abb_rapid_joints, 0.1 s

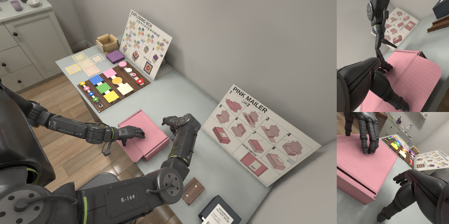R joints 51 21 -65 54 91 -60 -72, 551 -80 79, 0 0 -100, 4 100 0, 81, tips 13 -11 103, 17 89 104, 3 90 106, -11 90 102, -24 88 86. L joints 2 20 -56 110 -25 -55 50, 384 -9 73, 25 -8 -97, -91 32 -26, 81, tips 12 13 102, 18 -89 104, 4 -90 105, -11 -90 102, -23 -86 87. Torso joints 862. Base. Camera 233 -365 858, 41 39 -82, 74 -67 5
T_ROB_R: MoveAbsJ [50.5,20.9,-64.8,54.5,91.4,-59.9,-72.2], vmax, fine, tool0;
T_ROB_R: g_MoveTo 80.6;
T_ROB_R: Set_thumb [13.0,-11.0,103.1];
T_ROB_R: Set_index [17.3,89.4,104.1];
T_ROB_R: Set_middle [3.3,89.5,105.6];
T_ROB_R: Set_ring [-10.7,90.1,102.2];
T_ROB_R: Set_little [-23.8,88.0,85.7];
T_ROB_L: MoveAbsJ [2.1,20.4,-56.2,110.0,-24.6,-55.5,50.1], vmax, fine, tool0;
T_ROB_L: g_MoveTo 80.6;
T_ROB_L: Set_thumb [12.5,12.7,102.2];
T_ROB_L: Set_index [17.6,-88.8,104.3];
T_ROB_L: Set_middle [3.7,-89.6,105.2];
T_ROB_L: Set_ring [-10.8,-89.7,102.0];
T_ROB_L: Set_little [-23.5,-86.2,86.7];
Set_torso [861.7];
Set_base [0.0,0.0,0.0];

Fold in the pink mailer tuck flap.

T_ROB_R: MoveAbsJ [50.3,15.2,-67.7,53.1,88.7,-55.7,-67.8], vmax, fine, tool0;
T_ROB_R: Set_thumb [12.9,-11.0,103.5];
T_ROB_R: Set_middle [3.1,89.1,105.2];
T_ROB_R: Set_ring [-10.7,89.4,102.1];
T_ROB_R: Set_little [-23.7,87.9,85.8];
T_ROB_L: MoveAbsJ [-2.2,20.5,-54.9,105.6,-40.3,-43.9,60.6], vmax, fine, tool0;
T_ROB_L: Set_thumb [13.6,8.8,103.2];
T_ROB_L: Set_index [17.5,-89.0,104.7];
T_ROB_L: Set_middle [3.7,-89.3,105.4];
T_ROB_L: Set_ring [-10.8,-89.8,102.0];
T_ROB_L: Set_little [-23.9,-87.8,85.5];
Set_base [0.1,0.0,0.0];
